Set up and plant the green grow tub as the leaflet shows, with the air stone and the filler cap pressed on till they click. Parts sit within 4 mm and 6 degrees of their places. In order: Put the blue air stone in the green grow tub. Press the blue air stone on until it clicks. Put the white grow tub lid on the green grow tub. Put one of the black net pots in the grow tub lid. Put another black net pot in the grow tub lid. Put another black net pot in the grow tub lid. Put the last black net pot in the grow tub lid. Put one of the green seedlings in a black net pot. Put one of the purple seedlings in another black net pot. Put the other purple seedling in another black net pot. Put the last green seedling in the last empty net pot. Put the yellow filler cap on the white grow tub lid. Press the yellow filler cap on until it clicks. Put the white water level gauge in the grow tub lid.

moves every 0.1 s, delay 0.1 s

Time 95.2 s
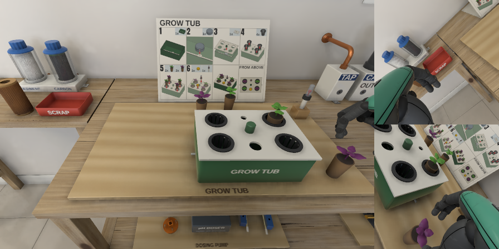C540 R592569317500600500445500583052t515513625i524580626m507580625r490540566l478539559e625557225 L396541311500600500491500400068t515495624i524412626m506412625r490460566l478461559e371534217 E494529

R498518497
R499523498
R500525499t500503500i500497500m500497500
R500522499t500505500i500495500m500495500
R500517500t500505500i500495500m500495500
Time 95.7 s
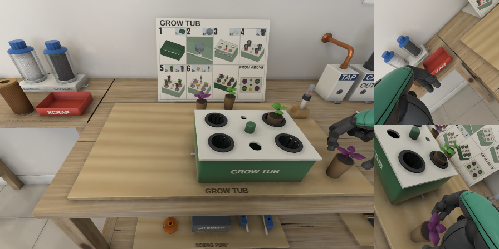C540 R591579316500600500445500583049t515514625i524578626m507579626r490540566l478539559e624561222 L396541311499600500491500400068t515495624i524412626m506412625r490460566l478461559e371534217 E494529

R500508500t500505500i500494500m500495500
Rt500505500i500494500m500495500
R500500500t500505500i500494500m500495500
R500500500t500505500i500494500m500495500
Rt500505500i500494500m500495500
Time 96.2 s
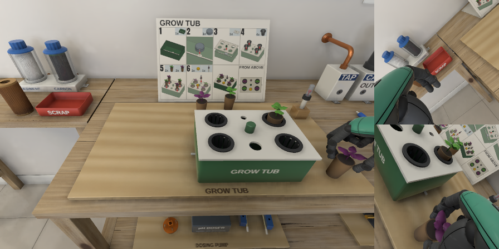C540 R591583316500600500445500583033t515522625i524570626m507570625r490540566l478539559e623563221 L396541311500600500491500400068t515495624i524412626m506412625r490460566l478461559e371534217 E494529

Rt500500499i500499500m500494500
Rt500504499i499497499m500499499
Rt501509498i499495498m500498498r500500499l501500499
Rt501511498r500500497l501501497
hold
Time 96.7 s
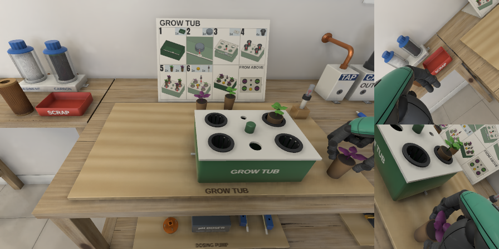C540 R591583316500600500445500583030t515522624i524568625m507568625r490540565l479539559e623563221 L396541311499600500491500400068t515495624i524412626m506412625r490460566l478461559e371534217 E494529

R500498500r500500497l501500497
R500491500m500497499r500500497l500500498
R499481500l500500498
R496470500r500500497l500501498
R493462500499498500500
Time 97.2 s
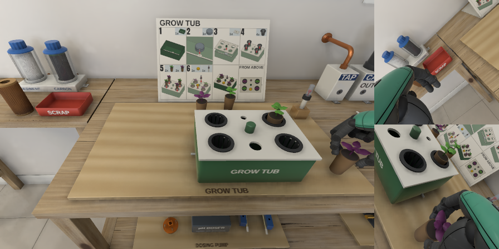C540 R591577316500600500445500583030t515523624i524568625m507568625r490540561l479540555e623562222 L396541311499600500491500400068t515495624i524412626m506412625r490460566l478461559e371534217 E494529

R489459501
R484461502500498500500r500501498l500501498
R478467503500497500500
R472474504500497500500
R465482505500498500500
